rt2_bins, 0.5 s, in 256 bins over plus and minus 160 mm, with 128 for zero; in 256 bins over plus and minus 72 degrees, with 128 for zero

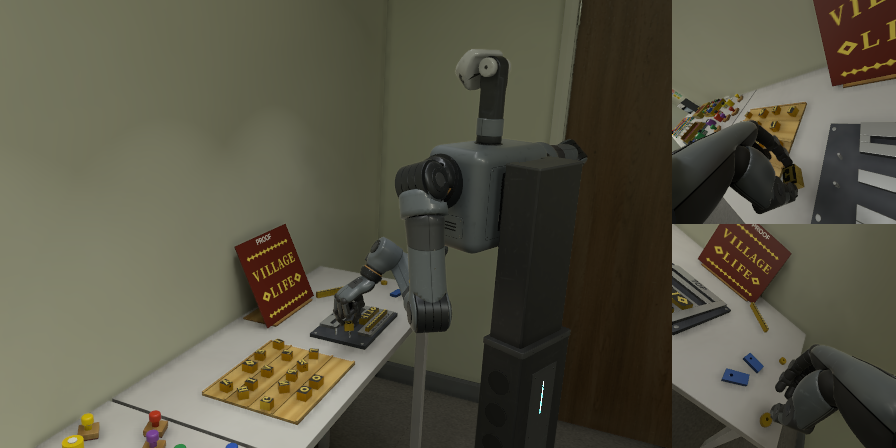R 458 -313 926, 2 0 -100, 92 40 2, 16, tips 17 31 124, 25 63 125, 6 63 125, -13 41 67. L 329 197 889, -2 -2 -100, -30 -95 3, 10, tips 16 -28 124, 25 -64 125, 6 -45 64, -13 -42 57. Base. Camera -854 1256 1613, 73 -62 -27, -64 -77 2

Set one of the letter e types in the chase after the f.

0 128 128 128 128 128 128 213 128 128 128 128 128 128 128 128 128 128 128 128 176 55 121 125 130 80 255 128 128 128 128 128 128 128 128 128 128 127 128 128 128 128
